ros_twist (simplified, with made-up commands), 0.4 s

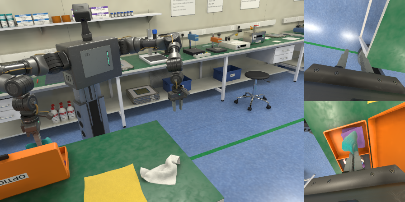R 371 -508 199, 0 0 -100, 92 -38 0, 4. L 574 256 132, 0 0 -100, -37 -93 0, 35. Base. Camera 1355 -670 777, -67 61 -43, 69 72 -6

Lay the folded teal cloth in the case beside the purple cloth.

right_twist: {linear: {x: 0.012, y: -0.009, z: -0.037}, angular: {x: 0.00, y: 0.00, z: 0.00}}
right_gripper: {position: 0.000}
left_twist: {linear: {x: 0.000, y: 0.000, z: 0.000}, angular: {x: 0.00, y: 0.00, z: 0.00}}
left_gripper: {position: 0.035}
cmd_vel: {linear: {x: 0.000, y: 0.000}, angular: {z: 0.000}}
